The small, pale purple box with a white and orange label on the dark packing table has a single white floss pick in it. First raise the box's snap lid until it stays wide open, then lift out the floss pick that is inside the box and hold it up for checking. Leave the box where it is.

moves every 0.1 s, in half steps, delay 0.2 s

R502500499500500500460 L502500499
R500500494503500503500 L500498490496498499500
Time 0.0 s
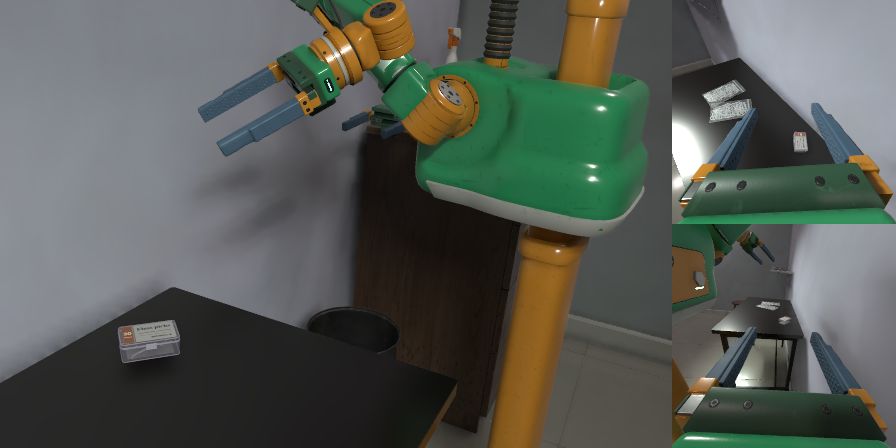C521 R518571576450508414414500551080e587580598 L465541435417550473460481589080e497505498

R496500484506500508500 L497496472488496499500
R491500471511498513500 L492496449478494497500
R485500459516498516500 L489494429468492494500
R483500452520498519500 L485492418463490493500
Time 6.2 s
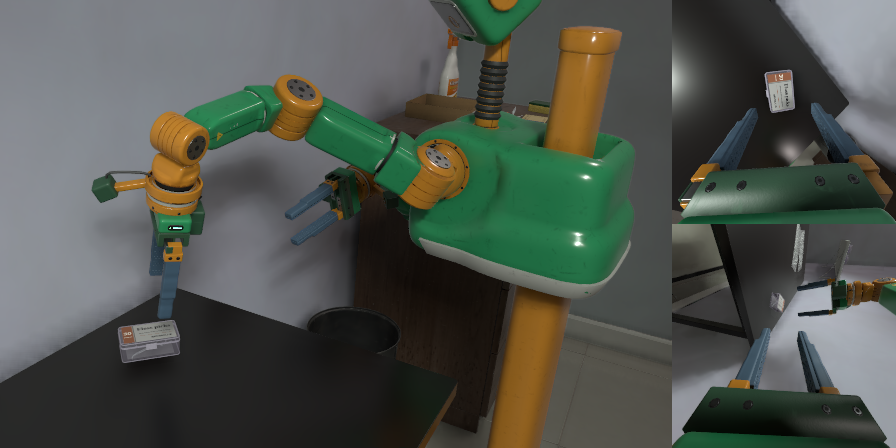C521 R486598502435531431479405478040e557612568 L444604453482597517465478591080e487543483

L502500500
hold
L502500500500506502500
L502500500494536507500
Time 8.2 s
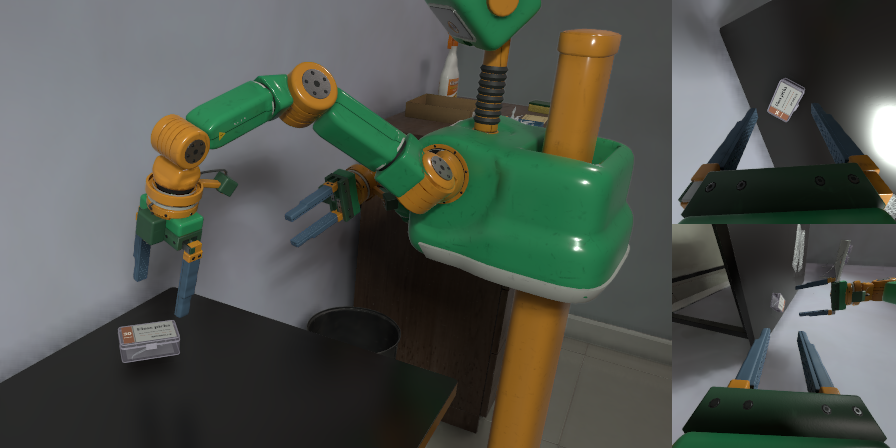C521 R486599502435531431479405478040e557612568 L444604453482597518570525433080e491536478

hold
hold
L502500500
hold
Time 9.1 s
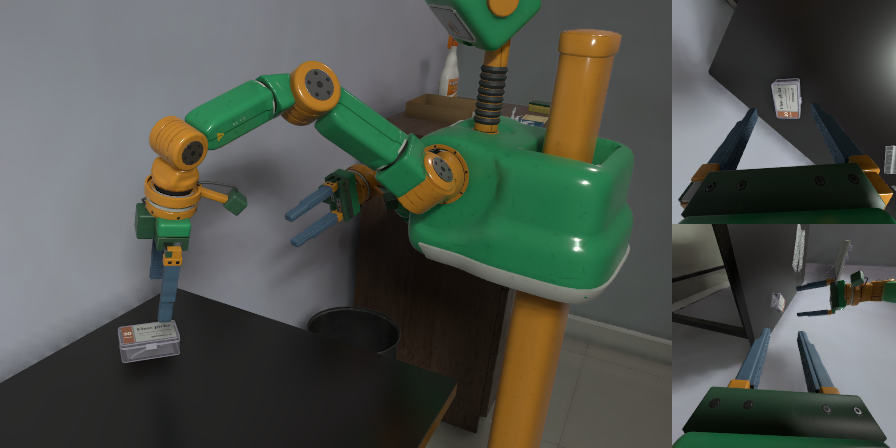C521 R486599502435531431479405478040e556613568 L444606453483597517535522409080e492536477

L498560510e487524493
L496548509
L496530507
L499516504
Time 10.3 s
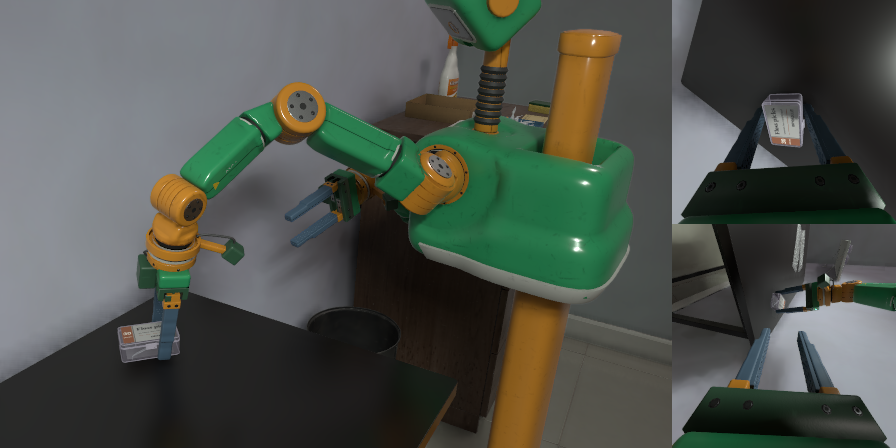C521 R486599502435531431479405478040e556613568 L443624456482597517535523409056e488543476

L504498501500500500490
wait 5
R502500499500500500482 L503494503500498500500
R502502499 L505488505500494500500
R500504498502500500500 L508488510500482498500
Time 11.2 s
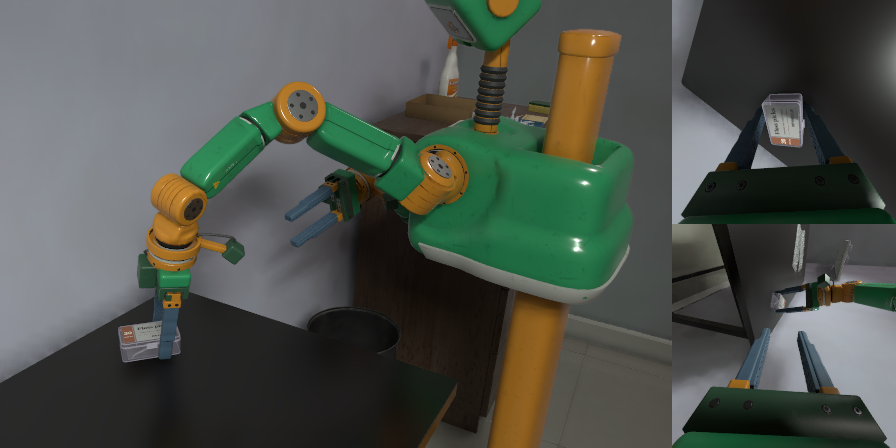C521 R486599502435531431479405478040e556613568 L443624456483597517535522409055e488543476

R499506496502498500500 L513492516501472496500
R499508496 L514496518499464496500
R499508496 L516496518499462496500
R499506496500500498500 L516498518499462498500
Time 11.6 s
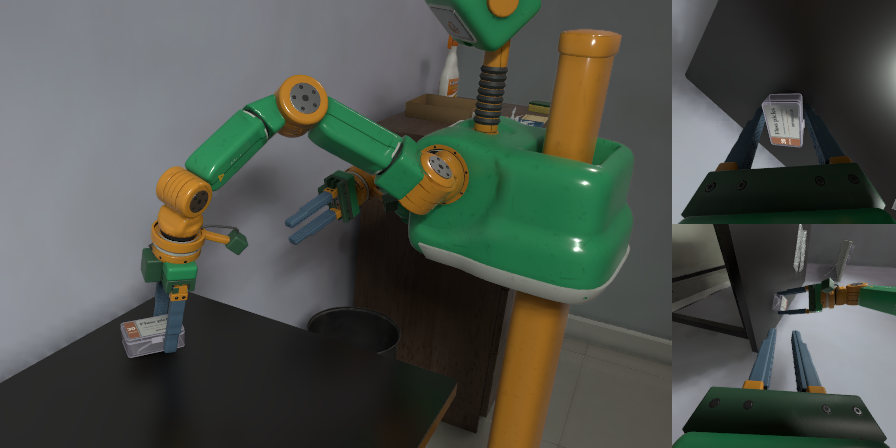C521 R486599501435532431479405477022e556612568 L444622458482597515546522414055e489540480

R500506494 L516498518500462498500
R500508494502498499500 L516498518501462496500e507492531
R499508496 L516498518501462496500
R499506496 L517498521499462496500
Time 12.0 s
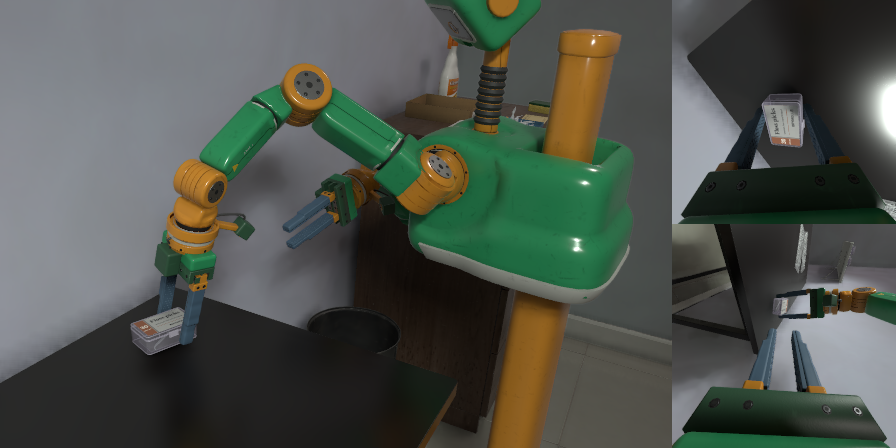C521 R485601500436532431478405476022e556612567 L447622461480598509568520430055e490538489

R499506496 L517498521499462496500
R501506496 L516498518500462498500
R501506496500498498500 L516498516500462498500
R499506496 L518498519499462496500
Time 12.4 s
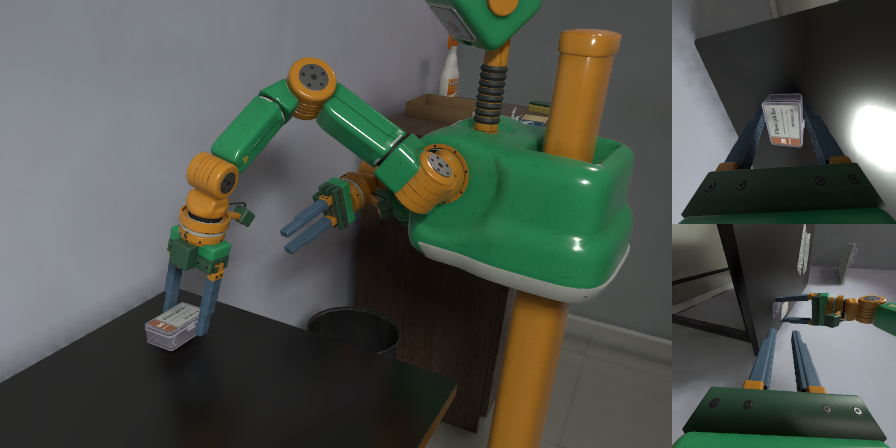C521 R484603499436533430478406475022e556612566 L450621466481598503585518451055e492537496

R499506496 L517498521499462496500
R499506496502500500500 L518498519501462496500e511506530
R500508494 L518498519500462498500e512506526
R500508494502498499500 L516498518500462498500e512508528
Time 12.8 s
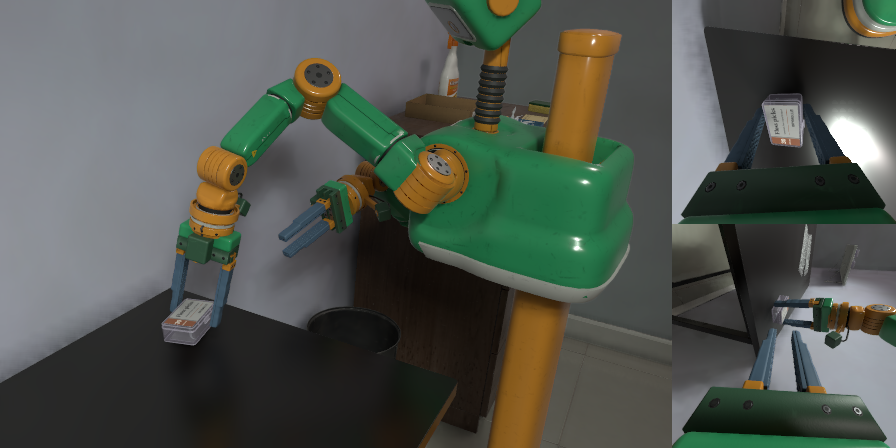C521 R484604498437534430477406475022e555612566 L453621469483598498596516476055e494539505

R499506496 L516498518499462496500
R499506498 L518498519499462496500
R499508496 L518498519499462496500
R500506494 L518498519500460498500
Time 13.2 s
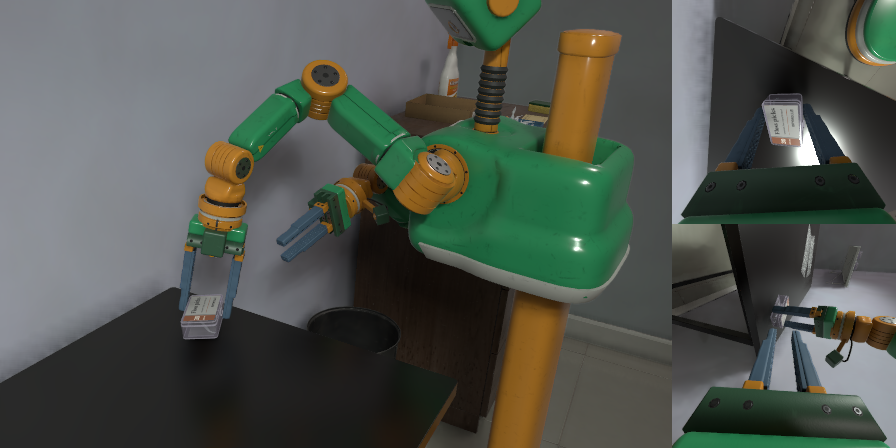C521 R483606497438535430477406473022e555612565 L456621473486599493599515504055e497540511

R500506494500498500500 L518498519500460498500
R499506496502498499500 L518498519499460498500
R499506496 L518498519499462496500
R499506496 L517498521501462496500e509508515
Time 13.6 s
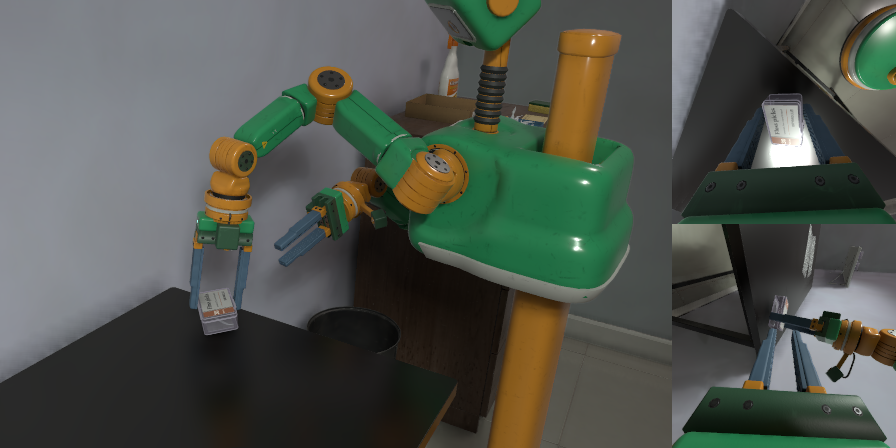C521 R482607495439536430477407473022e555612565 L459620477490599489594513531055e500543517

R500508494 L517498521500462498500e509506513
R501506494 L517498521499462498500
R501506496500498498500 L518498519499462498500
R499506498 L515498516500470498500
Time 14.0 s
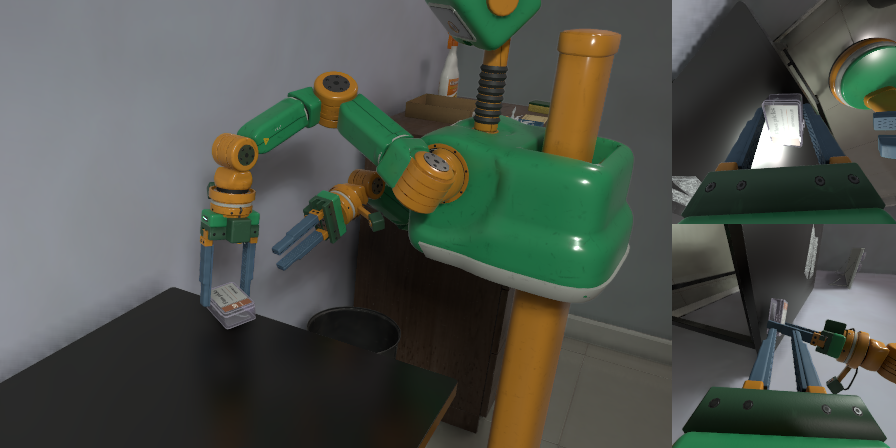C521 R482609495439537430476407472022e554611564 L462620481495599487584511553055e502545521

R499504498 L512498511500478498500
L507498506500488498500
hold
hold
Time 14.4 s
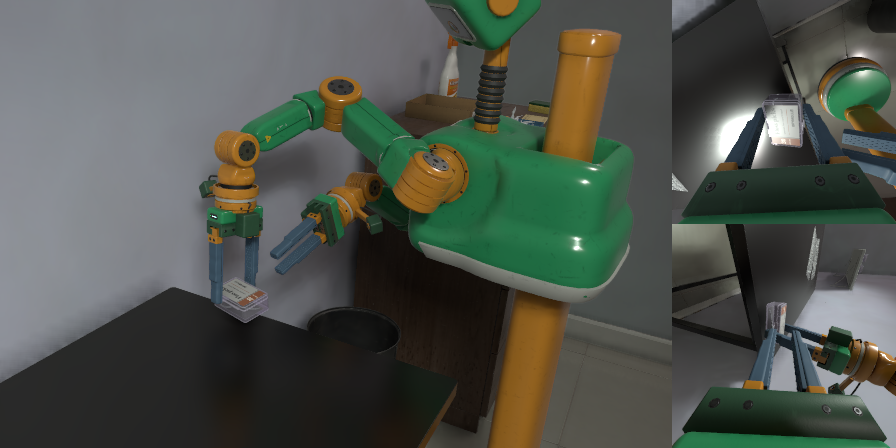C521 R481610494440538429475407472022e554611563 L464620485499599486569510571055e504547524

L502500500
Re486488523
R504498499e474474545
R504500499e470462554
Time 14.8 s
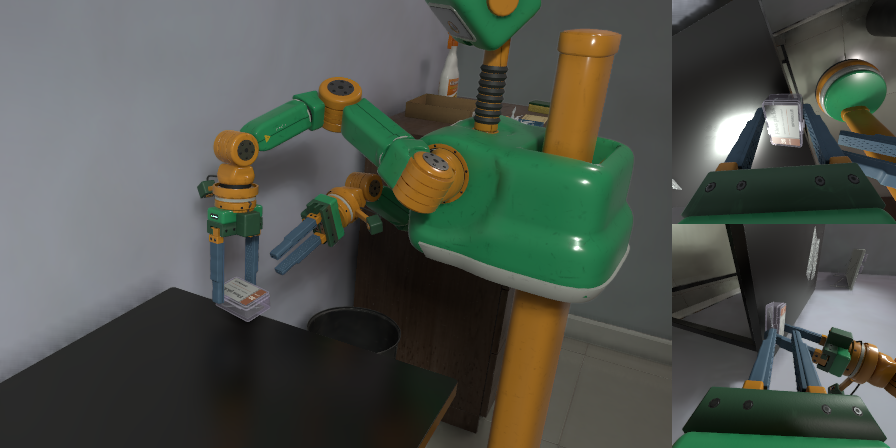C521 R481610493440538429475407472022e554611563 L465620485501599486567510574055e504548524

R504500499500498500500e471458549
R504500499e471454542
R500504494e475462525
R491512487500502500500e485482500
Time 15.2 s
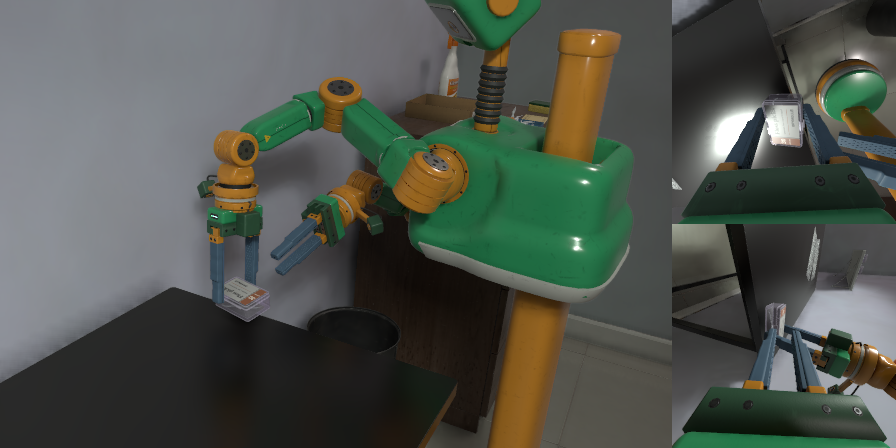C521 R481610494440538430476407471022e548605573 L465620485501599486567510574055e504548524

R482518481e491498479
R479524476500502500500e491500471
R477524476500502500500e489496470
R479520478500504500500e488496472
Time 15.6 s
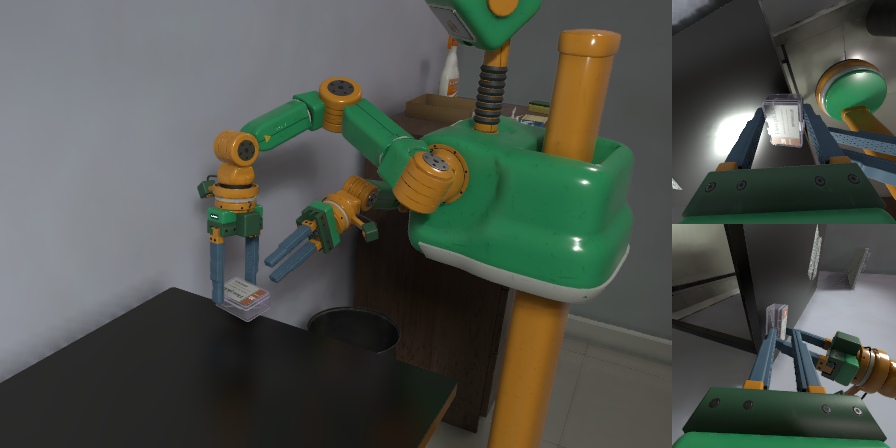C521 R478613491439538430475407471022e545600574 L465620485501599486567510574055e504548524

R482514481e490496475
R487506484
R492502492
hold
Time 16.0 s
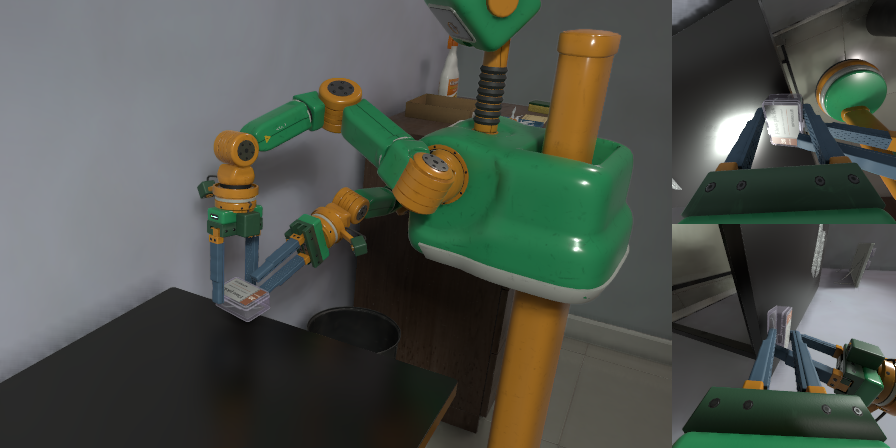C521 R474617486438538431475407472022e543599568 L465620485501599486567510574055e504548524

hold
hold
R500498500
R499496504
R498494501
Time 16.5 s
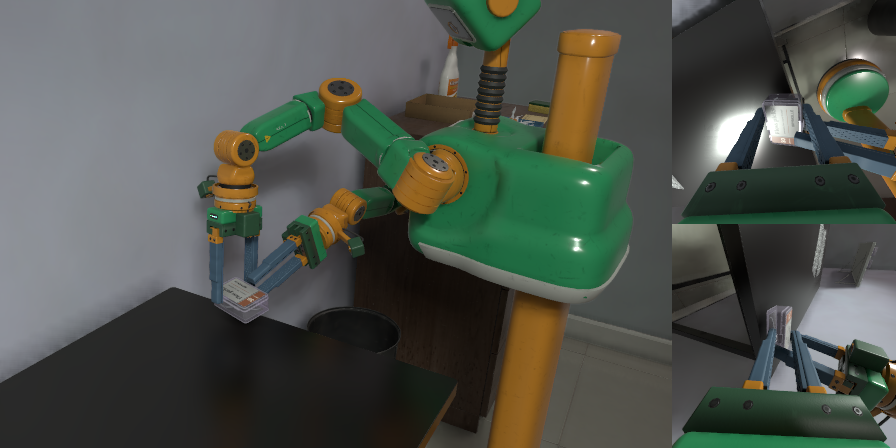C521 R473617486438538432475408471022e542599567 L464620485500599486567511573055e504548524

R499490498
R500484494
R500478492
R501474488
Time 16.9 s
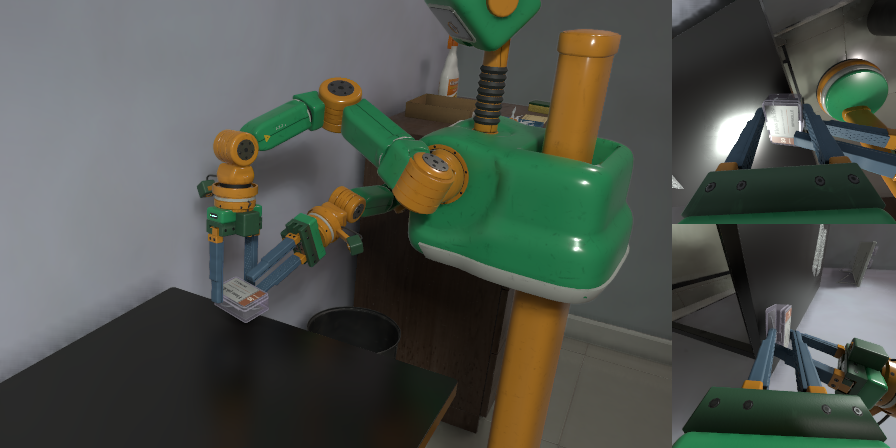C521 R472617486438539432474408471023e541598567 L464620485500599486567510573055e504548524

R503470486
R503468486
R503466486
R503470486494498507507
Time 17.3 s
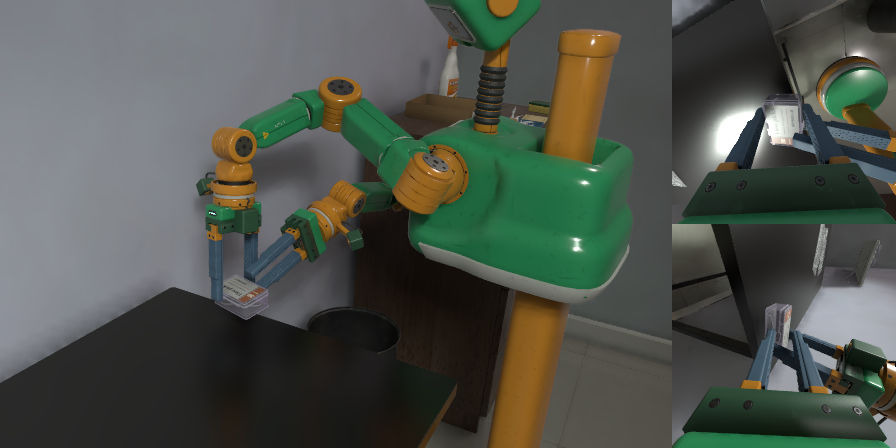C521 R472615486438541433473409470025e541597566 L465618484502599485568510573055e504547523

hold
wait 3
R503472486
R501468486
R502466484
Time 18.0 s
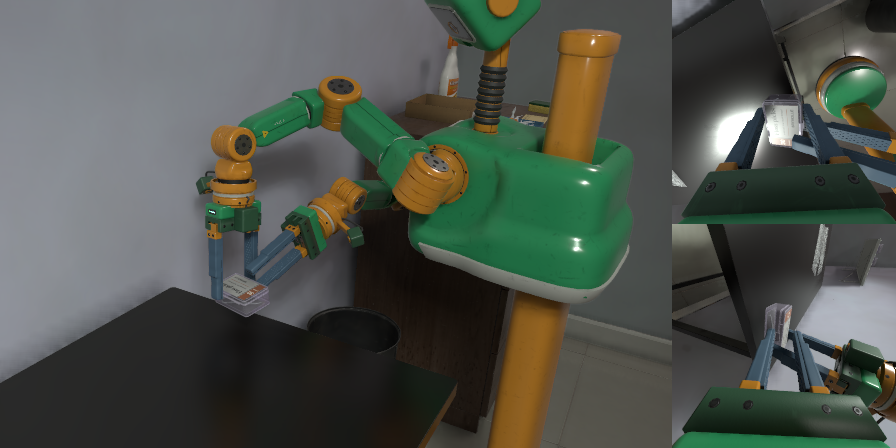C521 R472614485438541434472409469026e540596566 L465618484502599486568509573055e504547523

R504466484
R504466484492496508500
hold
hold
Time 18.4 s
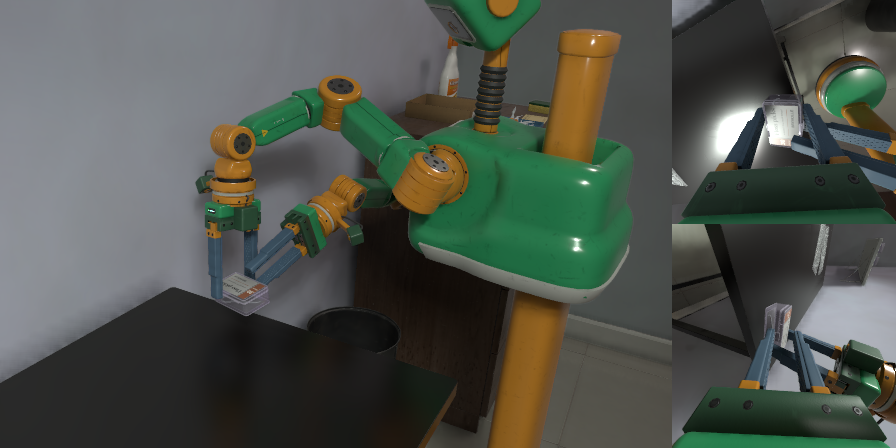C521 R472613485438542434471409469027e540596565 L465617484502599486568509573055e504547523

hold
R504464484
R502458482
R502464484
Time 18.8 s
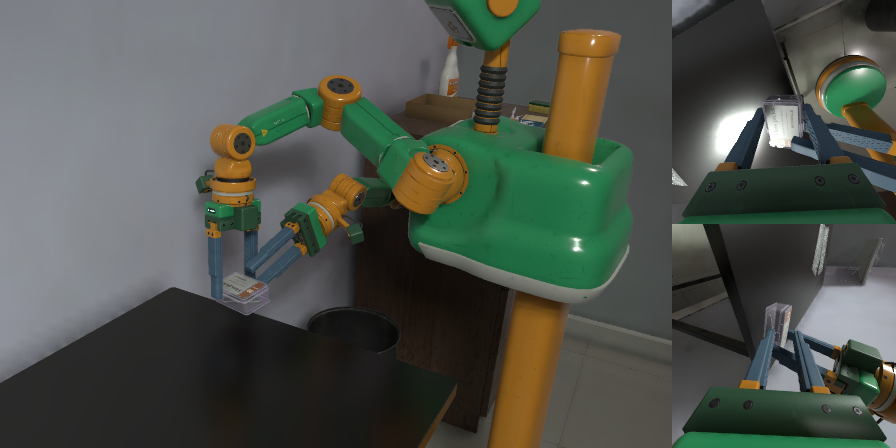C521 R472612485438543434471410469027e539595565 L465617484502599486568509573055e504547523

L503506503501498502490
L502500500500498502490
L502500500500500502490
R504498501 L502500500500500500500
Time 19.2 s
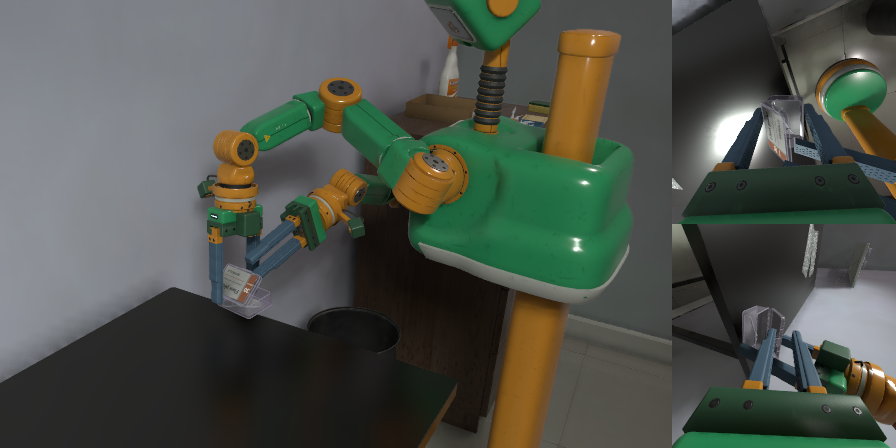C521 R472607483438538432475408471023e539595564 L465620485501599486567510573059e504548524

hold
hold
hold
R504502501 L502500500500500502508
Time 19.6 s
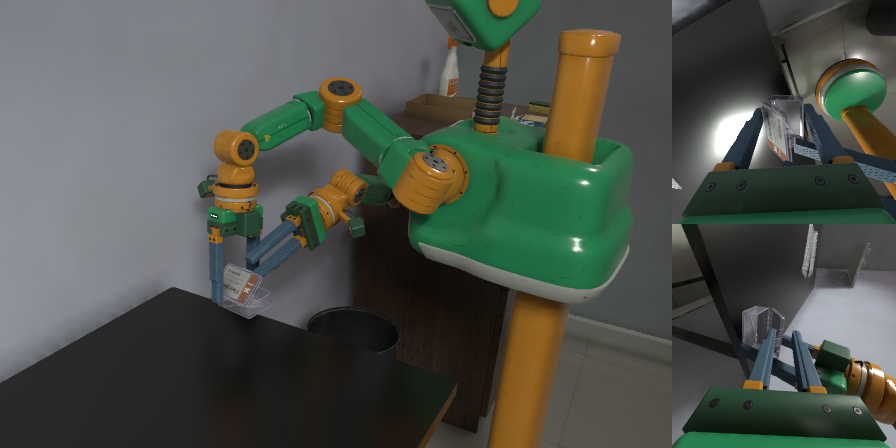C521 R472607483438538431475408472023e539595564 L465620485501599486567510574059e504548524

R505506503
R506516508 L502500500500500500500
R508522510
R508524510
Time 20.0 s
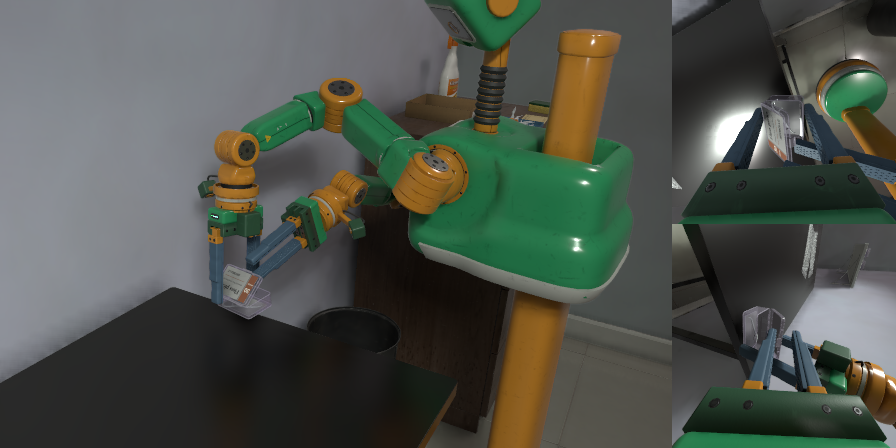C521 R472608483438538431475407472022e539595565 L465620485500599486567510574060e504548524

R510522511 L500498498500502502500
R518514519 L498500493500512502500
R531504526 L493500488501524502508
R541488533 L489500485501532502500e489486485
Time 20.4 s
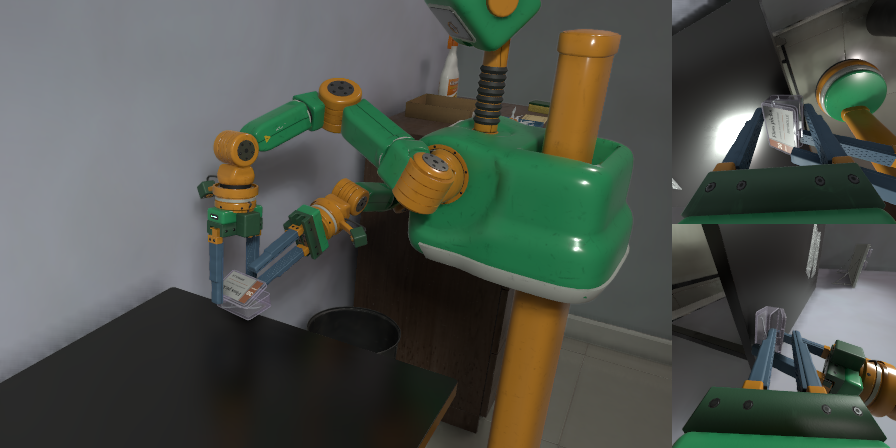C521 R474613485438538431475407472022e541598566 L465620485500599486567510573058e504548524

R547474536 L488498481501538504500
R548458539e511492548 L486500480499540504508
R544450538 L487500478499540504500
R536454530 L486500480499540504500
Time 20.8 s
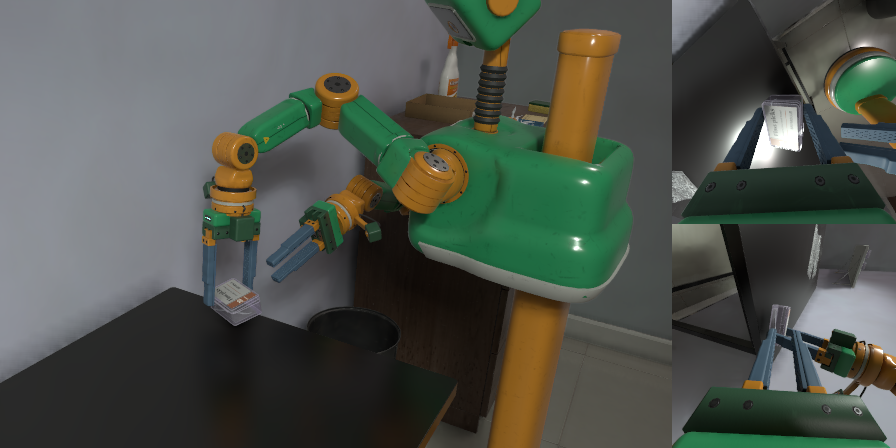C521 R481611491438538431475407472022e546601574 L462620482496599487581511558057e502545521

R526468521 L486500480501538504500
R516482510 L486500480501538504500
L486500480501540504500e486484472
R502498500 L486500480499540504500e487484470
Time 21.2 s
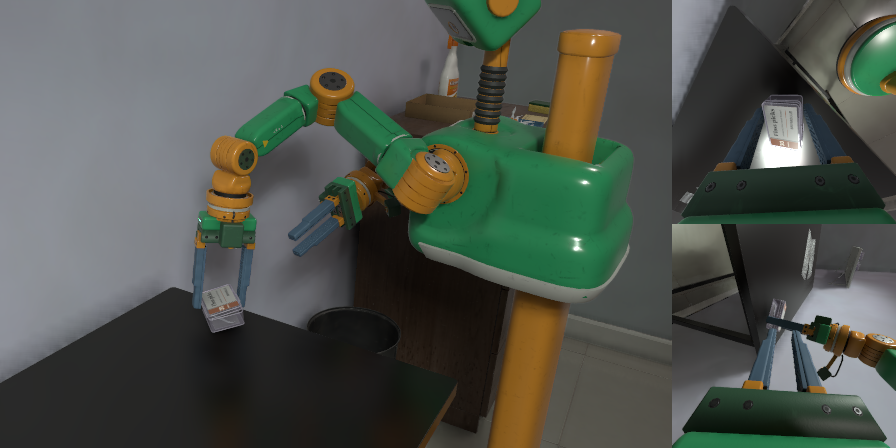C521 R488602498438538431475407472022e547599581 L459620477490599489594513533057e500543517

L486498480499540504500
L488498481499540504500
L486498480501540504500
L486500480501538502500
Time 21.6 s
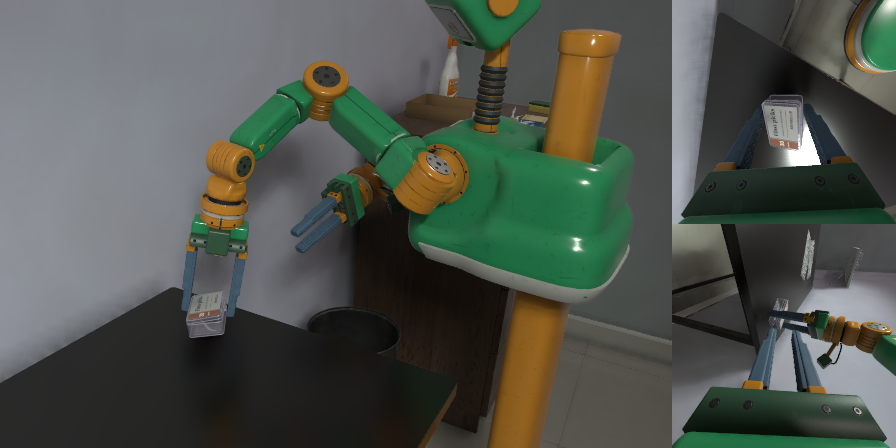C521 R488601498438538431475407472022e547598581 L456621473486599493599515505057e497540511

L488500481499538504500
L488500481499540504500
L488500483501540504500e488492458
L488500483501540504500e488492456
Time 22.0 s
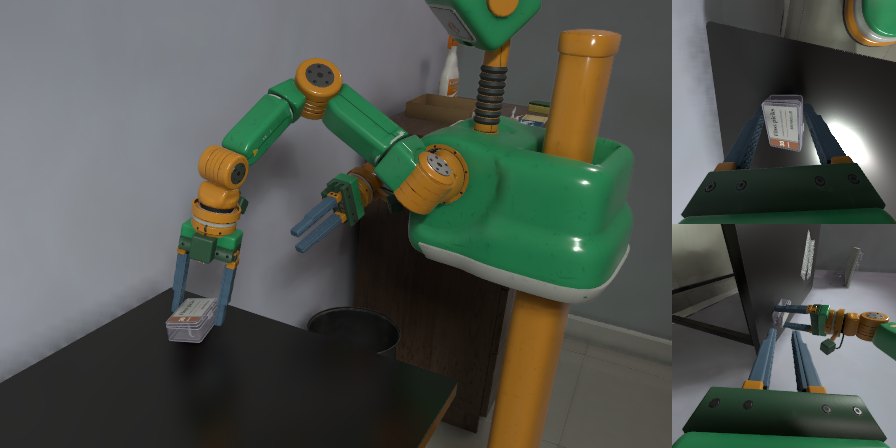C521 R488601498438538431475407472022e547598581 L453621469483598498596517477057e494538504

L488498483499540504500e489496460
L486498480499538504500
L488500481499538504500
L488500481501540504500
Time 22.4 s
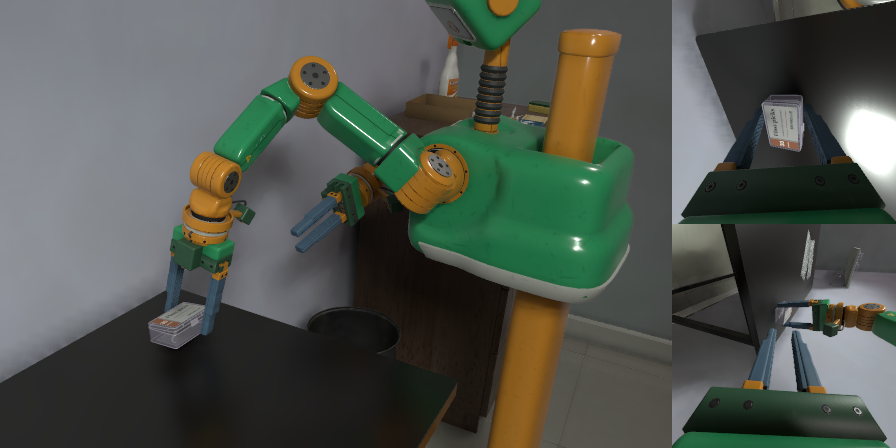C521 R488601498438538431475407472022e547598582 L450621465481598504587519454057e492537495

L488498481501540504500
L488498481501538504500
L488500481499538504500
L488500481499538504500
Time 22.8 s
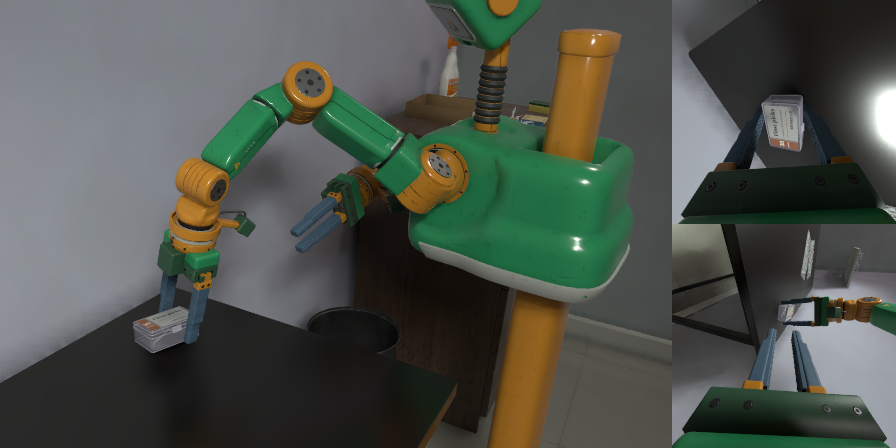C521 R488601498438538431475407472022e547598582 L447621461481598510570520431057e490538487

L490500481499538504500
L493504486501530504500
L494510490501522504500e497514470
L497512495500512502500
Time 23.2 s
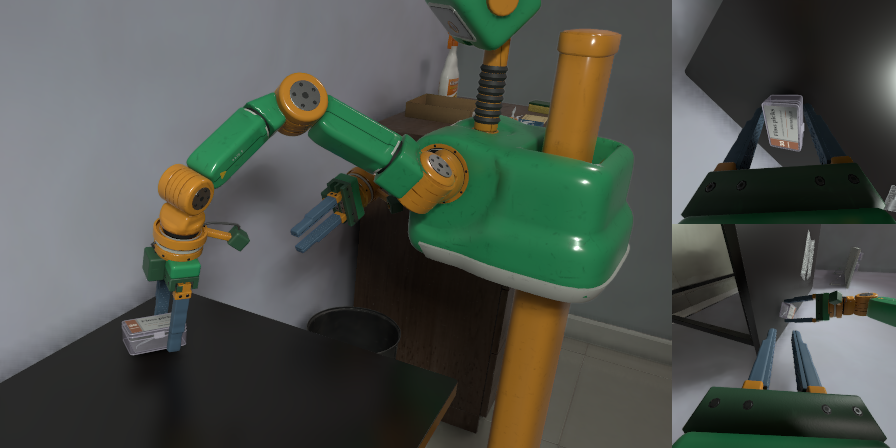C521 R488601498438538431475407472022e547598582 L444621456483597516544522413057e488541479

L500510498
hold
hold
hold
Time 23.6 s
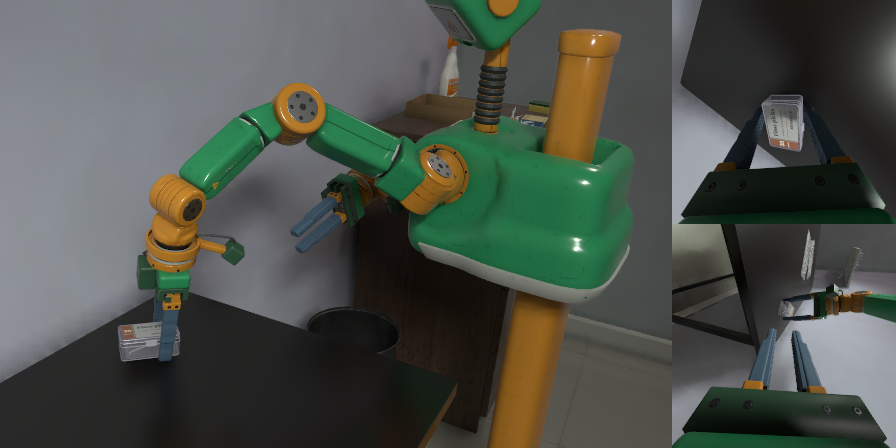C521 R488601498438538431475407472022e547598582 L443624455483597518535522409057e488543476

L502500500500500502523
L502498500501500502500
L502488500504498509500
L499482496510494517500
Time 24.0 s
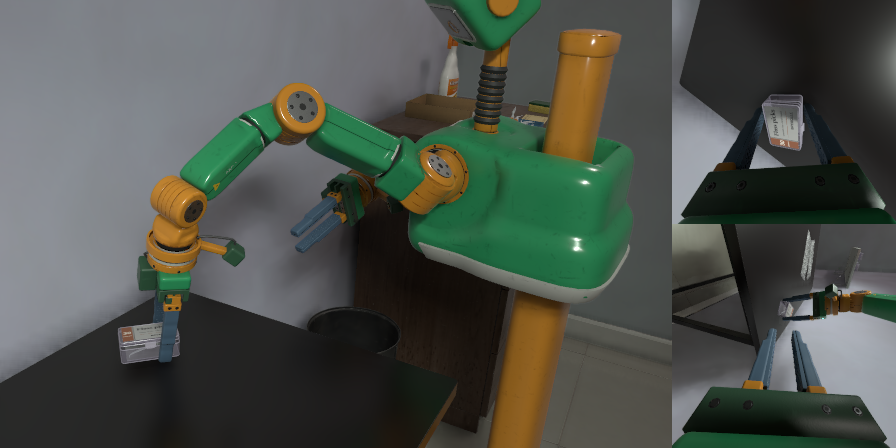C521 R489601498438538431475407472022e547598582 L443624455482597518534523409069e488543476

L496468499514492526500
L496462501516490529500
L496466499520492528500
L496476493523492524500
